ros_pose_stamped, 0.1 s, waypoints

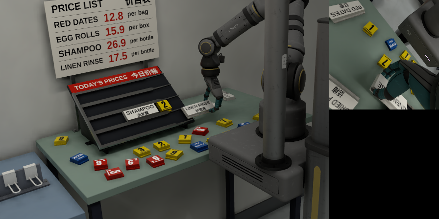R 414 -9 66, 55 4 -83, -83 2 -55, 35, tips 12 15 104, 18 62 105, 4 63 105. Base. Camera -725 858 574, 81 -48 -34, -53 -85 -7
pose: {position: {x: 0.4138, y: -0.0090, z: 0.0659}, orientation: {x: -0.674, y: 0.679, z: -0.190, w: 0.220}}
gripper: {position: 0.0347}
thumb: {thumb_x: 0.0123, thumb_y: 0.0150, thumb_z: 0.1043}
index: {index_x: 0.0177, index_y: 0.0618, index_z: 0.1052}
middle: {middle_x: 0.0035, middle_y: 0.0628, middle_z: 0.1052}
base: {forward: 0.0000, left: 0.0000, turn_left: 0.000}

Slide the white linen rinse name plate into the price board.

pose: {position: {x: 0.4157, y: 0.0047, z: 0.0593}, orientation: {x: -0.670, y: 0.683, z: -0.214, w: 0.198}}
gripper: {position: 0.0211}
thumb: {thumb_x: 0.0147, thumb_y: 0.0349, thumb_z: 0.0995}
index: {index_x: 0.0169, index_y: 0.0482, index_z: 0.1023}
middle: {middle_x: 0.0037, middle_y: 0.0551, middle_z: 0.1031}
base: {forward: -0.0001, left: 0.0000, turn_left: 0.000}
